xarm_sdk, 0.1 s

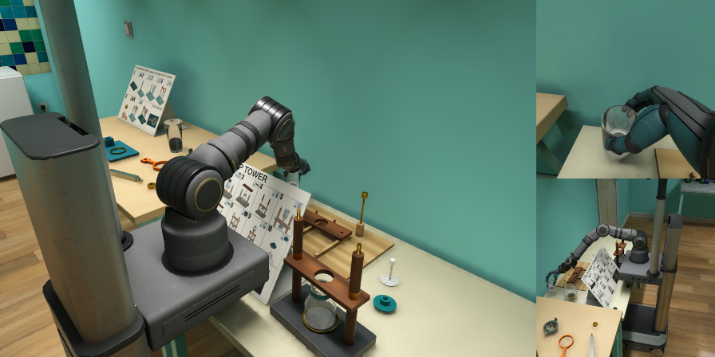R 646 290 113, 18 62 -77, 96 -28 0, 49, tips 13 10 105, 17 71 105, 3 71 105. Base. Camera -269 -590 708, 60 67 -44, 74 -67 -1
arm.set_servo_cartesian([645.7, 290.4, 113.2, -179.8, -40.0, 73.6])
arm.set_gripper_position(512)
arm.move_thumb(12.5, 9.8, 104.6)
arm.move_index(17.2, 70.8, 105.5)
arm.move_middle(2.9, 71.0, 105.5)
base.move(0.0, 0.0, 0.0)

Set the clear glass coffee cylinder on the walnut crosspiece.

arm.set_servo_cartesian([629.5, 251.9, 150.2, -179.9, -40.0, 67.1])
arm.set_gripper_position(358)
arm.move_thumb(13.7, 28.9, 101.1)
arm.move_index(16.8, 57.8, 104.5)
arm.move_middle(3.3, 63.1, 104.4)
